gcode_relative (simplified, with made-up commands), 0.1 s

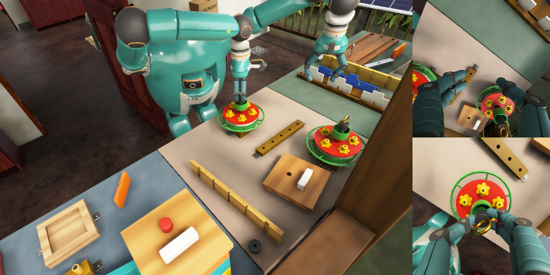R 391 52 146, 2 -1 -100, 79 -61 2, 14, tips 0 -16 145, 12 16 146, -12 14 146. L 506 300 192, -3 1 -100, 72 70 -1, 53, tips 0 36 145, 12 -35 147, -12 -35 147. Base. Camera 996 -331 654, -67 25 -70, 44 89 -10

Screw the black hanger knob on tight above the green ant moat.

T1 G91 G1 X0.2 Y0.3 Z0.0 A0.7 B-0.2 C-12.0 S0.3
T2 G91 G1 X0.0 Y0.0 Z0.0 A0.0 B0.0 C0.0 S54.1
